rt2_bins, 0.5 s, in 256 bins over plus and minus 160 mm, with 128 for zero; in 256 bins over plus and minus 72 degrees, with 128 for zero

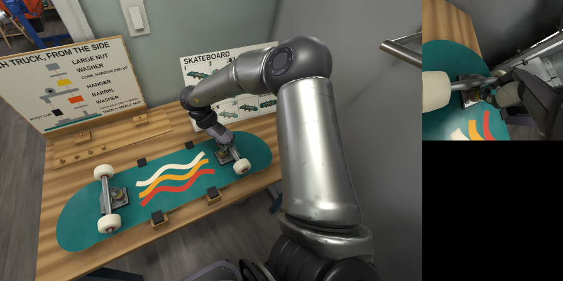R 438 -224 123, 0 0 -100, -82 -58 0, 3, tips 18 27 104, 13 50 105, 5 37 53, -8 35 48. Base. Head -25 52. Camera 119 -32 635, 56 -26 -79, -42 -91 0

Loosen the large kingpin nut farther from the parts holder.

0 128 129 128 128 127 132 255 126 128 128 128 127 128 128 129 127 128 129 127 128 128 128 128 128
